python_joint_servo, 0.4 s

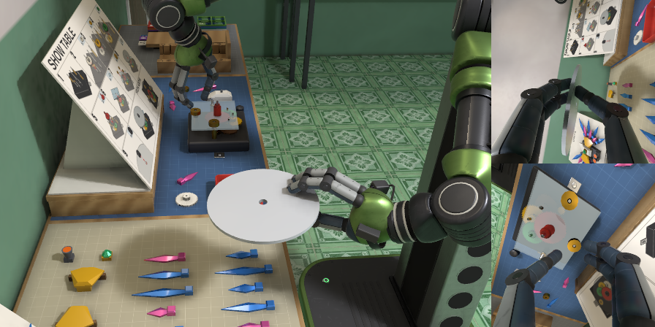R joints -14 28 47 -15 -113 -22, 538 -130 106, 0 0 -100, 82 58 0, 32, tips 0 -25 145, 12 24 146, -12 24 147. L joints 67 -13 77 61 -80 -115, 384 336 177, 88 -45 17, 15 -8 -98, 0, tips 0 9 144, 12 -7 146, -12 -6 145. Torso joints 825. Base. Camera 528 928 625, -9 -83 -56, -100 9 2
right.servo_j([-0.253, 0.487, 0.828, -0.254, -1.968, -0.381])
right.gripper.move(0.032)
right.move_thumb(0.000, -0.025, 0.145)
right.move_index(0.012, 0.024, 0.146)
right.move_middle(-0.012, 0.024, 0.147)
left.servo_j([1.162, -0.232, 1.344, 1.069, -1.402, -2.002])
left.gripper.move(0.000)
left.move_thumb(0.000, 0.009, 0.144)
left.move_index(0.012, -0.007, 0.146)
left.move_middle(-0.012, -0.006, 0.145)
torso.move(0.825)
base.move(0.000, 0.000, 0.000)

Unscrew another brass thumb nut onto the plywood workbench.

right.servo_j([-0.218, 0.520, 0.749, -0.088, -1.962, -0.132])
right.move_thumb(0.000, -0.026, 0.145)
right.move_index(0.012, 0.024, 0.147)
left.servo_j([1.162, -0.232, 1.344, 1.070, -1.403, -2.005])
left.move_thumb(0.000, -0.015, 0.131)
left.move_index(0.012, 0.021, 0.128)
left.move_middle(-0.012, 0.017, 0.132)
